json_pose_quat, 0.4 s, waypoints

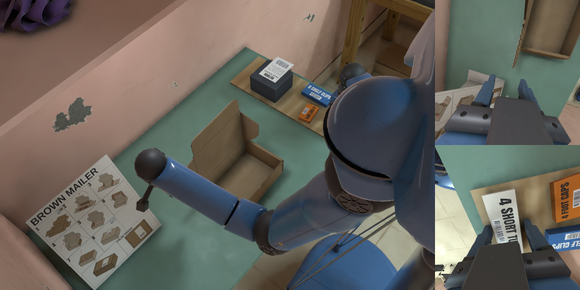R 312 -362 24, 0 0 -100, 99 -10 0, 71. L 560 234 194, 18 -22 -96, -98 2 -19, 52. Base. Camera 23 555 1195, 41 -41 -81, -80 -60 -10
{"right": {"position": [0.312, -0.362, 0.024], "rotation": [0.001, -0.743, -0.669, 0.000], "gripper": 0.071}, "left": {"position": [0.560, 0.234, 0.194], "rotation": [0.011, 0.685, -0.714, 0.143], "gripper": 0.052}, "base": [0.000, 0.000, 0.000]}

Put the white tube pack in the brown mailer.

{"right": {"rotation": [0.001, -0.743, -0.669, -0.001], "gripper": 0.065}}
